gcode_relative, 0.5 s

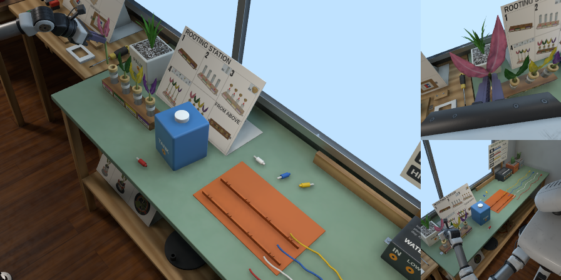R 802 178 249, 80 -13 -58, -16 -99 0, 7. Base. Camera 155 -1046 1156, 49 48 -72, 74 -67 6

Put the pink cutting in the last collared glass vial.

G91 G1 X11.8 Y0.8 Z-37.6 A0.0 B0.0 C0.0 S0.5
